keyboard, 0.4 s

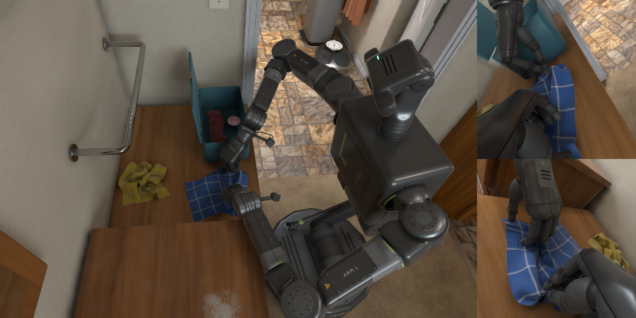R 15 981 689, 0 100 0, -74 0 -67, 0, tips 15 42 125, 27 49 125, 5 50 126, -12 47 122, -27 49 109. L 28 1006 550, -6 100 0, 27 2 -96, 47, tips 14 -14 124, 21 -75 126, 4 -75 126, -13 -76 122, -27 -78 109. Base. Camera 1021, 3 80 60, 100 -3 0

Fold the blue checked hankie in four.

L> a1 r1 w3 x18 thumb 0 -9 -2 index 0 7 -1 middle 0 3 -1 ring 0 6 0 little 0 7 0
